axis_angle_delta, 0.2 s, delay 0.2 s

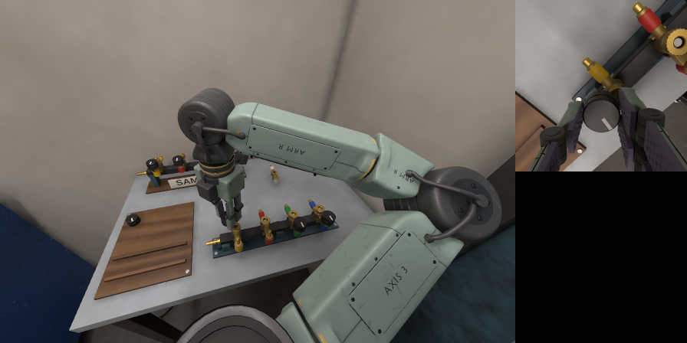R 503 -31 118, 1 0 -100, -76 -64 -1, 31. Base. Camera 237 -25 467, 73 -23 -64, -30 -95 0

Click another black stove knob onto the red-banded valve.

position: -4.7 -7.6 0.8; rotation: -0.01 0.03 1.00 9.5; gripper: 2.2
base: 0.0 0.0 0.0
